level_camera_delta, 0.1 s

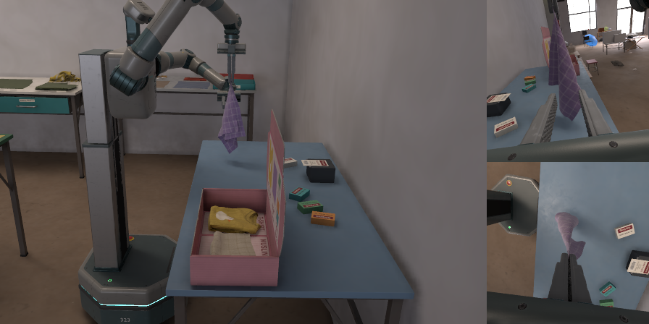R -48 334 2010, 0 99 -11, 100 0 1, 2. L -64 507 2228, 2 18 -98, -100 0 -2, 40. Base. Camera 752, 1 34 94, 100 -3 0

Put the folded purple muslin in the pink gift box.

R501500500493500500498 L501513488490500500500 B500500500
